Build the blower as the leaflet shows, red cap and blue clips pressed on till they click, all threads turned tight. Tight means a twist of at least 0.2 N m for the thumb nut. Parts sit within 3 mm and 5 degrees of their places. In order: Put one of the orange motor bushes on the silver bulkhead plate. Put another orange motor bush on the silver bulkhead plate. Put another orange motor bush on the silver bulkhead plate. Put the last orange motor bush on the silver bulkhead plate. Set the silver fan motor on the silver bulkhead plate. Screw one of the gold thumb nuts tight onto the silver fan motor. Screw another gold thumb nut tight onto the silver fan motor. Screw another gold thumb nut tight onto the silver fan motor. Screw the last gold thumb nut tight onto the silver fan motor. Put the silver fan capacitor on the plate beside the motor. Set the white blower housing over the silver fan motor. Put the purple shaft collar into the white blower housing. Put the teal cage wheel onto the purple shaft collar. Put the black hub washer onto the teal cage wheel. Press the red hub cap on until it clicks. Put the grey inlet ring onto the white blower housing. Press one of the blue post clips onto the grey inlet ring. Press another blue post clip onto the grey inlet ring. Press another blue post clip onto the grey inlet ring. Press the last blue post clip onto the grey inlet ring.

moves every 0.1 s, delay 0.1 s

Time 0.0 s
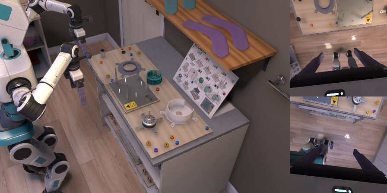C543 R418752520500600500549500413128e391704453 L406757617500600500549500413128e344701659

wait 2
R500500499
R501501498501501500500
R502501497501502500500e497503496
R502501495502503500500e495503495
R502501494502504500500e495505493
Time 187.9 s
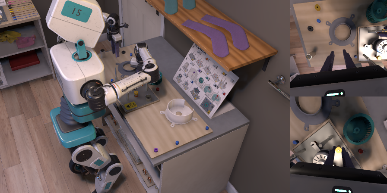C543 R494820624500600500596500473024e507741551 L450799671500600500552500414037e377729689

R500500500500501500500
R501500500500518500500
R501500500500540500500
R501500500500551500500
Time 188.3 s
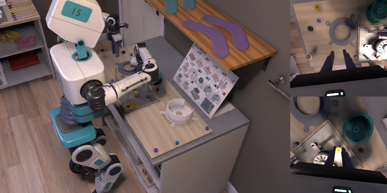C543 R494820624500600500593500463024e507741551 L450799671500600500552500414037e377729689

R500500500500553500500
R500500500500554500500e499493501
R500500500500554500500
R500500500500554500500
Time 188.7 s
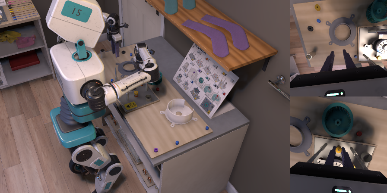C543 R494820624500600500530500404024e506738551 L450799671500600500552500414037e377729689

R500500500500554500500
R500500500500554500500
R500500500500553500500
R500500500500553500500
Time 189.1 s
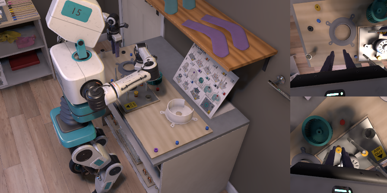C543 R494820624500600500451500413024e506737551 L450799671500600500552500414037e377729689

R500500500500554500500
R500500500500554500500
R500500500500554500500
R500500500500554501500e498493502
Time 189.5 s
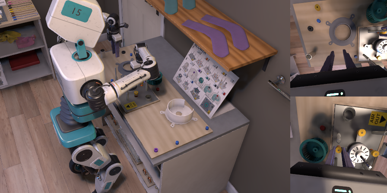C543 R494820624501600500403501476024e506736552 L450799671500600500552500414037e377729689

R500500500500554501500
R500500500500554500500
R500500500500553500500
R501500500500553500500
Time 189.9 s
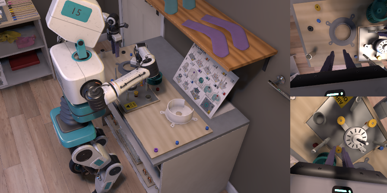C543 R494820624500600500416500554024e505733553 L450799671500600500552500414037e377729689

R501500500500554500500
R501500500500554500500
R501500500500554500500
R501500500500554500500
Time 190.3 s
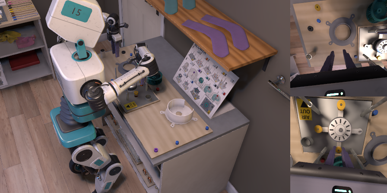C543 R494820624500600500481500598024e504730553 L450799671500600500552500414037e377729689

R501500500500553500500
R501500500500547500500
R501500500500538500500e496491502
R500500500500529500500
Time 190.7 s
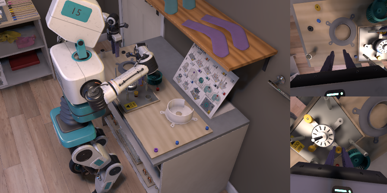C543 R494820624500600500551500586024e503727554 L450799671500600500552500414037e377729689

R500500500500521500500
R500500500500513500500
hold
hold
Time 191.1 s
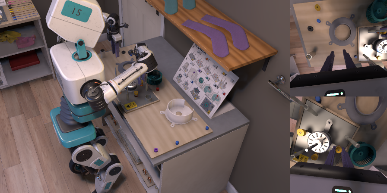C543 R494820624500600500571500570025e502726554 L450799671500600500551500414037e377729689

R500500500500502500512 L500500500500500500510
hold
R500500500500501500500
hold
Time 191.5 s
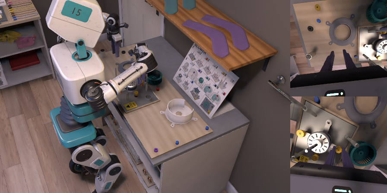C543 R494820624500600500572500570027e502726554 L450799671500600500552500414037e377729689

hold
hold
hold
R500492500 L502495503500498500500
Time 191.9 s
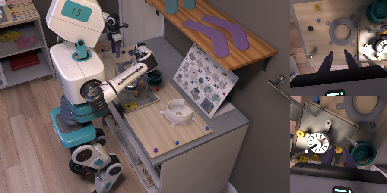C543 R494820624500600500572500569037e502726554 L450799671500600500552500414047e377729689

R500481500 L505489506500495500500
R501467499 L510492511500490500500
R501457498 L514500516500486500500
R503451494 L517507520500483500500
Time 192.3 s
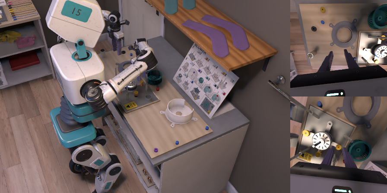C543 R494807624500600500572500569037e502719551 L454796676500600500563500422047e380728689

R505450490 L519510522500482500500
R509453483 L519511522500481500500
R513460474 L519511522500481500500
R519476464 L519511523501481500500
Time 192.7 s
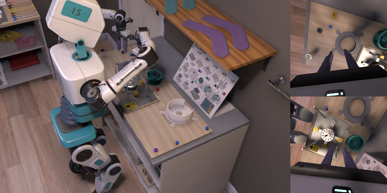C543 R498787616500600501572499569037e503708542 L462801685500600499582500443047e388727689

R523491456 L519510523501482499500e519498499
R525501453 L519510522501482499500e519497498
R524505452 L520510522501481499500
R525506452 L519511522500481500500
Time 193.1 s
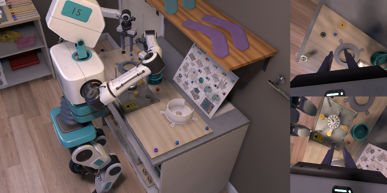C543 R508785596500600501572499569037e510706521 L471806695500600500595500469047e397727688

R525507452 L519511522500482500500
R525508453 L519511522501482499500
R525508453 L519510522501481499500
R525507453 L519510523501481499500
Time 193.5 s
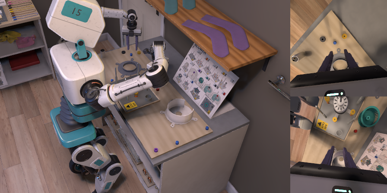C543 R519788576500600501572500569037e513710501 L479810705500600500600500497047e407730687

R524507452 L519511522501482500500
R524507452e495509459 L517512520500484500500
R525508452e493509461 L515512517500486499500
R525507453 L510512513501490499500
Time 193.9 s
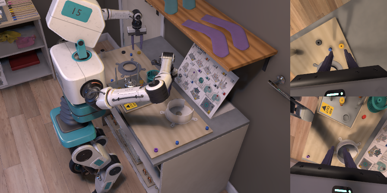C543 R530792555500600501572500569037e511714482 L486816714500600499598500522047e419734683

R524507453 L507512508501494500500
R522508458 L504509504501497500500
R519509465 L501504501
R512511476
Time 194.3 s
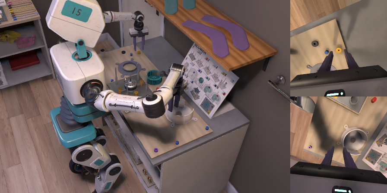C543 R540795536500600501572500570037e508721469 L488819716500600500596500528047e423737682

R507512487
R503509495
hold
R500500500
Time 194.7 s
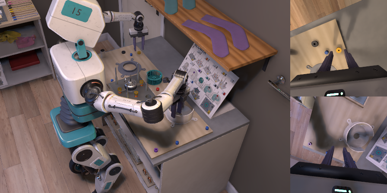C543 R542799533500600500572500569037e507723467 L488819716500600500596500528047e422737682

L500500500
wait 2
L500503501500503500500
L500507501500506500500
L501513501500507500500
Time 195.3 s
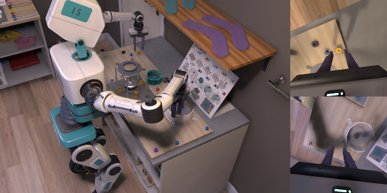C543 R542799533500600500572500569037e507723467 L488820716500600500597500526047e423737682

L501517501500506500500
L500516501
L500511501
L500506500
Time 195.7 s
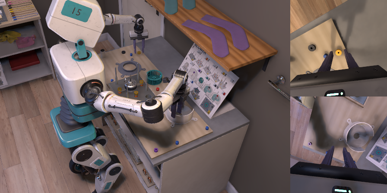C543 R542799533500600500572500569037e507723467 L488826716500600500598500518047e424741681

L500503500
hold
hold
hold
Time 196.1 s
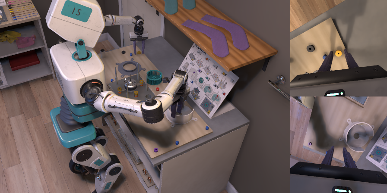C543 R542799533500600500572500569037e507723467 L488828716500600500598500518047e424742681

L500499500500500500460
L500499500500500500460
L500500500500500500460
L500500500500500500461
hold
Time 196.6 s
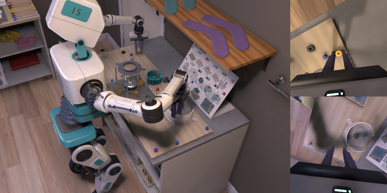C543 R542799533500600500572500569037e507723467 L488828716500600500598500518026e424742681

hold
L500495500
L500486499
L499480495500496500500
L497479487500490500500
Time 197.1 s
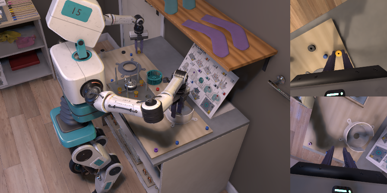C543 R542799533500600500572500569037e507723467 L488824716500600500598500519026e423739682

L495483480500486500500
L493489477499483500500e484483505
L493493475499481500500
R500500500 L494495475499481500500
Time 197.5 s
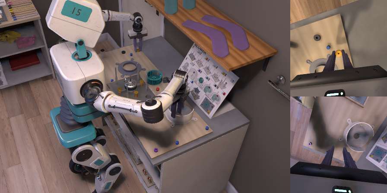C543 R542799533500600500572500569037e507723467 L486817708500600500591500541026e415732684

L494496475499481500500
L493496475500481501500
L494496474500481501500
L494496474499481500500
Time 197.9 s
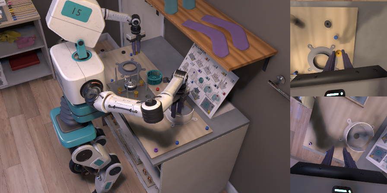C543 R542799533500600500572500569037e507723467 L483816696500600501576500565026e411728685

L494496475499482500500
L493496475500482500500
L493496475500481500500e493499502
L494495475499481500500e494501502
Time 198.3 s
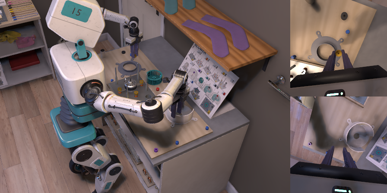C543 R542799533500600500572500569037e507723467 L480814685500600501555499584026e407726686

L494496475499481500500
L494496475500481500500
L493496475500481501500
L493496475499481501500
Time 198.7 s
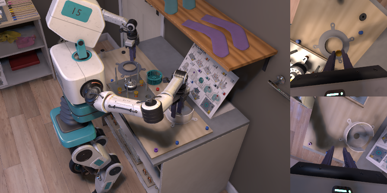C543 R542799533500600500572500569037e507723467 L478812674500600501528499596026e406724686

L494496475499481500500
L494496475500481500500
L494495475500481500500
L494495474499481500500
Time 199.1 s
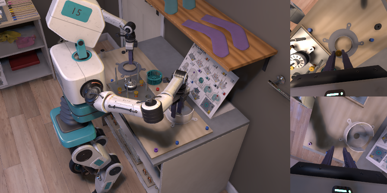C543 R542799533500600500572500569037e507723467 L475810663500600501500499600026e406722685

L494496474499481500500
L494496475500481500500e505489495
L494496475500482500500
L493496475500482500500
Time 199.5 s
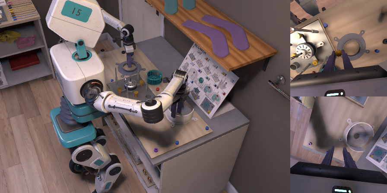C543 R542799533500600500572500569037e507723467 L472808652500600500471500596026e408718683

L493496475499481500500
L494496475499481500500
L494496475500481500500
L494496475500481501500
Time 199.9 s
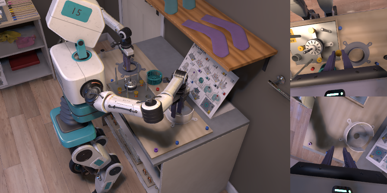C543 R542799533500600500572500569037e507723467 L469807641500600500446500584026e411715681

L494503478499484501500
L496515484499488500500
L498521491500493500500
L499518496e509503498
